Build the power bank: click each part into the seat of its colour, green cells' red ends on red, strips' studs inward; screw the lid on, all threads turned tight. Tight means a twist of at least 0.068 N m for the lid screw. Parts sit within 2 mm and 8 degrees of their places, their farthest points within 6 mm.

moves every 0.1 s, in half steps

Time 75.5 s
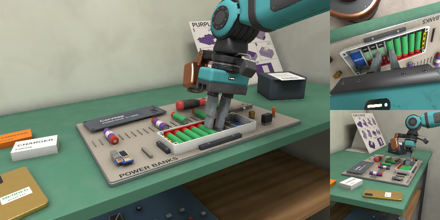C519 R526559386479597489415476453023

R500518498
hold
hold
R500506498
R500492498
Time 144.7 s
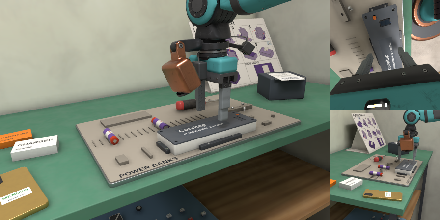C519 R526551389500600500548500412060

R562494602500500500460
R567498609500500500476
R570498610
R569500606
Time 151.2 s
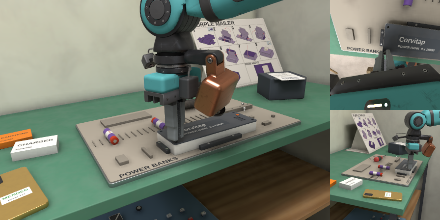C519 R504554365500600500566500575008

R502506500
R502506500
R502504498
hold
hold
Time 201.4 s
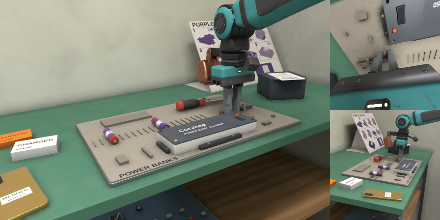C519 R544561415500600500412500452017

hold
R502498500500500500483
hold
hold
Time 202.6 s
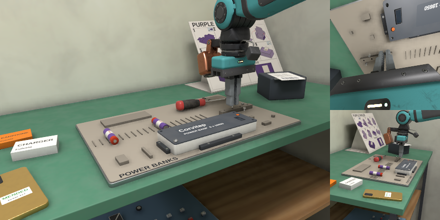C519 R544553415500600500413500451007

R483452485500464500500
R470470475500434500500
R458484466500410500500
R448496458500394502500
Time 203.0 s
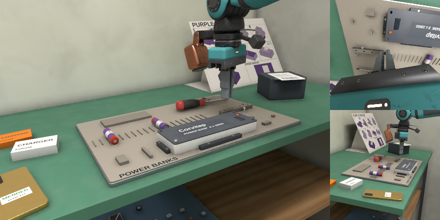C519 R538548410501600500440501420007

R444498456500386502500
R444500456498384502500
R444498456498382500500
R444500454498382500500
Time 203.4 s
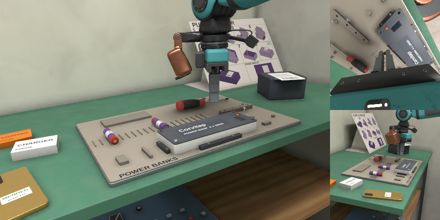C519 R528548403500600500506500400007

R444498454500382500500
R444498454500382500500
R444498456498382500500
R444498456498382500500
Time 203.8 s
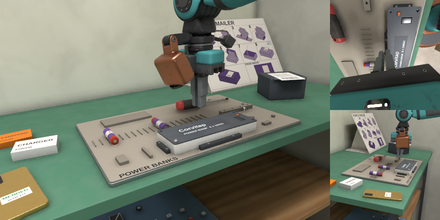C519 R518548395501600501571500430007

R444498456498384500500
R444498454498384502500
R444498454498382502500
R444500456498382500500
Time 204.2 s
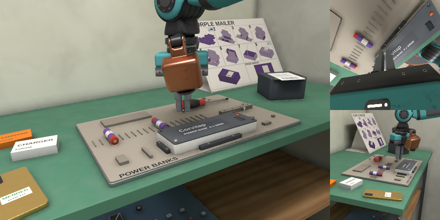C519 R508548388500600500600500494007

R444500456500382500500
R446504458500388500500
R451508459500396502500
R463514469500420500500
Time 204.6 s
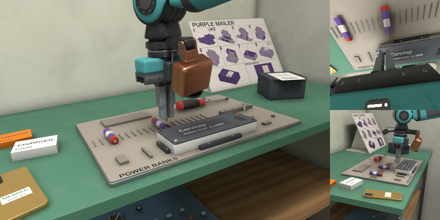C519 R498550380500600500582500557007

R475518479500446500500
R490516490500472500500
R497510495
hold
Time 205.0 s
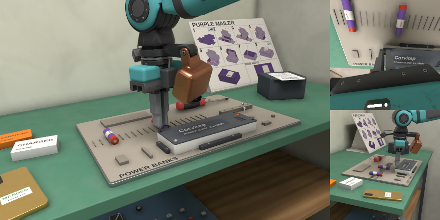C519 R496552379500600500571500571007

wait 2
R502502502
R502506502
R502508502
R502506500
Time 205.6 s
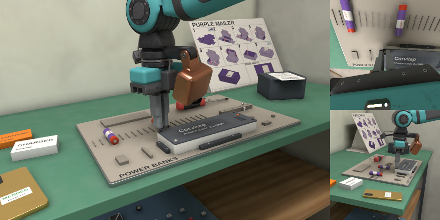C519 R496554379500600500571500571007

R502506498
R502506498
R502506500
R502504500
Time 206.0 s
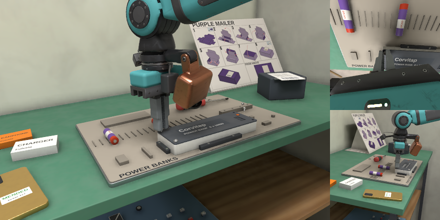C519 R496555379500600500571500571007

R502502500
R502500500500502500500
hold
hold
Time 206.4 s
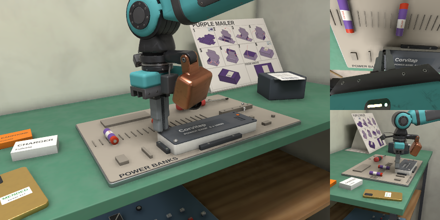C519 R496555379500600500571500570007

hold
R502500500500544500500
R502500500500590500500
R502500500500624500500
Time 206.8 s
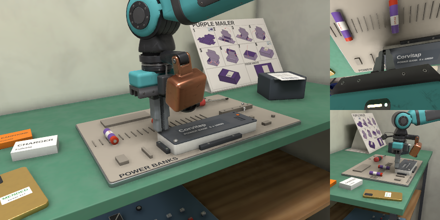C519 R496555379500600500590500544007

R502500500500632500500
R502500500500634500500
R500500500500636500500
R500500500500636500500
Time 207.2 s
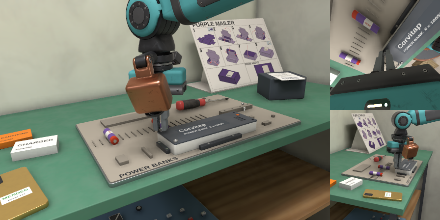C519 R496555379500600500597500475007

R500500500500634500500
R500500500502634502500
R502500502502634502500
R502500502502636502500
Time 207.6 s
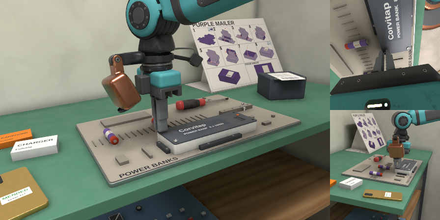C519 R496555379500600500540500408007

R502500502500636500500
R502500502500636500500
R502500502502634500500
R502500502502634500500
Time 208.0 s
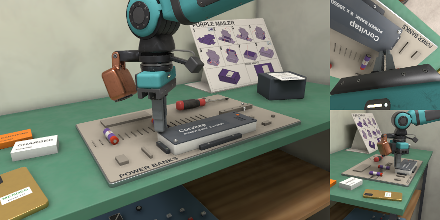C519 R496555379500600499470499405007

R502500502502634500500
R502500502502636500500
R502500502502636500500
R502500502502634500500
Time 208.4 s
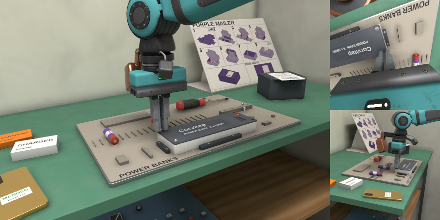C519 R496555379500600500406500466007

R502500502502634498500
R502500502500634498500
R502500500500636498500
R502500500502636500500
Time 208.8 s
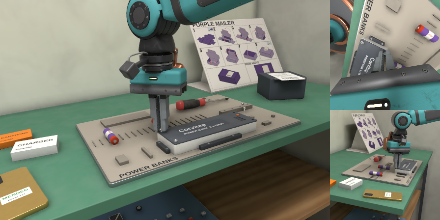C519 R496555379500600499411500545007

R502498500502636500500
R502498500502634500500
R502498500500634500500
R502498500500634500500
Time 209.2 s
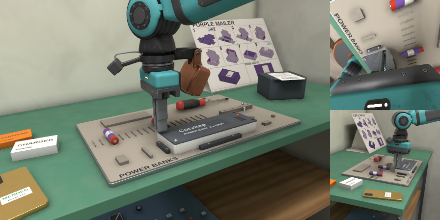C519 R496555379500600500472500596007

R502498500500634500500
R502498500500614500500
R502498500500572500500
hold
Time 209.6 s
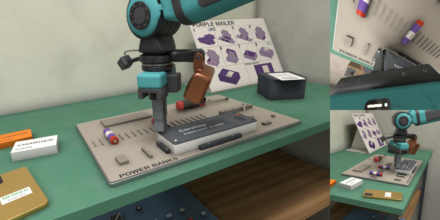C519 R496555379500600500530500595007

hold
hold
hold
R502498500500454500510
R502498500500410500506
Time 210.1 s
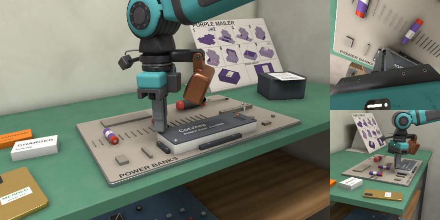C519 R496555379500600500528500596011

R502500500500376500500
R502498500500368500500
R502498500500366500500
R502498500500366500500
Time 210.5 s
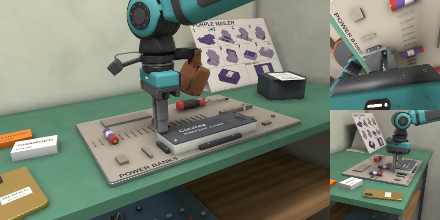C519 R496555379500600499453501588013

R502498498500366500500
R502498498500366502500
R502498498500366502500
R502498500500366502500
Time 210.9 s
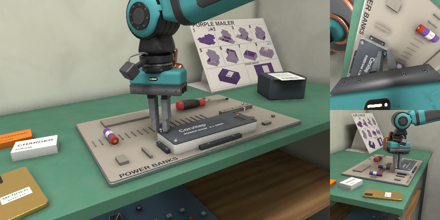C519 R496555379500600499403500526013

R500498500502366500500
R500498500502366500500
R502498500500366500500
R502496500500368500500
